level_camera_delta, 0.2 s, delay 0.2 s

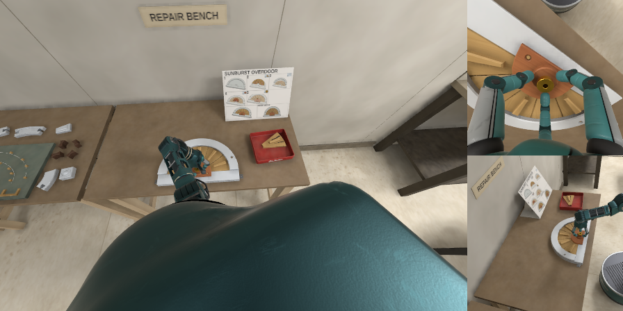R -189 809 378, -1 100 0, -99 -1 -14, 44, tips 0 -31 152, 26 15 152, -26 15 152. Base. Head -37 61. Camera 1720, 0 87 49, 100 0 0

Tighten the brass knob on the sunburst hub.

R500500500501390500499t500501500i499500500m501500500 B500500500
